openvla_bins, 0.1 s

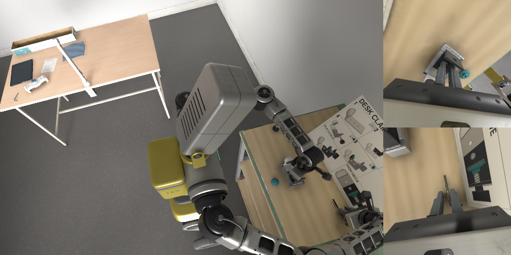R 618 335 940, 0 11 99, 96 -26 2, 17. L 461 210 1022, 11 50 86, -78 58 -24, 9. Base. Camera 1106, -11 -50 -86

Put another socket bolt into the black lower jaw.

128 128 128 128 128 128 39 128 128 129 128 126 125 0 128 128 128
